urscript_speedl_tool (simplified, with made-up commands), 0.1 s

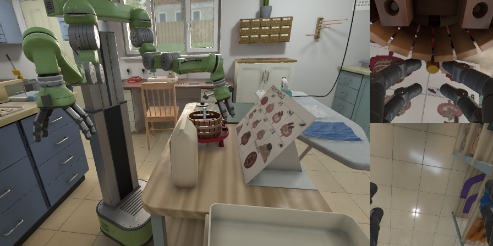R -372 246 562, 0 100 0, 100 0 5, 126, tips 18 -74 147, 18 74 147, -18 74 147, -18 -74 147. L 197 330 927, 29 96 0, -5 2 100, 24, tips 19 20 147, 18 -20 147, -18 -19 146, -18 20 146. Base. Camera 462, -1 37 93, 100 3 0

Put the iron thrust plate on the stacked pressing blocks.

right: speedl(in_tool([0.000, 0.000, 0.000, 0.00, 0.00, 0.00]), a=5)
right: rq_move(0)
right: set_thumb([0.000, 0.000, 0.000])
right: set_index([0.000, 0.000, 0.000])
right: set_middle([0.000, 0.000, 0.000])
right: set_ring([0.000, 0.000, 0.000])
left: speedl(in_tool([-0.022, 0.021, -0.066, 0.00, 0.00, 0.00]), a=5)
left: rq_move(206)
left: set_thumb([0.000, 0.000, 0.000])
left: set_index([0.000, 0.000, 0.000])
left: set_middle([0.000, 0.000, 0.000])
left: set_ring([0.000, 0.000, 0.000])
set_base([0.000, 0.000, 0.00])
